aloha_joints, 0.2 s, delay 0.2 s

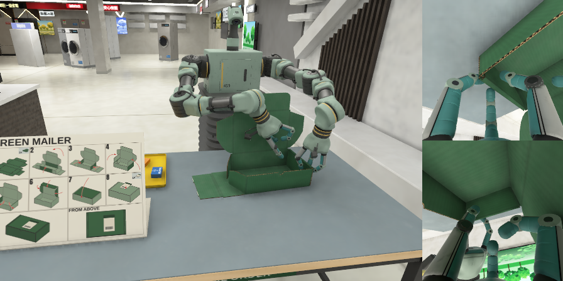R joints 73 17 -72 83 -113 80 85, 549 78 127, 0 61 -79, -67 59 45, 34, tips 0 -37 158, 16 9 108, -16 10 108. L joints 89 11 -107 37 -104 108 -106, 620 155 70, -22 -5 -97, -9 -99 7, 29, tips 0 23 146, 13 -15 145, -19 -16 144. Torso joints 325. Base. Camera 1437 -387 553, -90 18 -39, 19 98 2
[1.548, 0.184, -1.870, 0.639, -1.808, 1.881, -1.853, 0.21, 0.000, 0.023, 0.146, 0.013, -0.015, 0.145, -0.019, -0.016, 0.144, 1.278, 0.292, -1.249, 1.442, -1.967, 1.394, 1.479, 0.24, 0.000, -0.037, 0.158, 0.016, 0.009, 0.108, -0.016, 0.010, 0.108, 0.325, 0.000, 0.000, 0.000]

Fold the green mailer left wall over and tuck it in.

[1.664, 0.269, -1.836, 0.855, -1.798, 1.906, -1.739, 0.49, 0.000, 0.042, 0.146, 0.036, -0.022, 0.146, -0.038, -0.022, 0.146, 1.320, 0.599, -1.254, 1.649, -1.908, 1.424, 1.146, 0.08, 0.000, -0.002, 0.148, 0.017, 0.010, 0.109, -0.016, 0.010, 0.108, 0.325, 0.000, 0.000, 0.000]
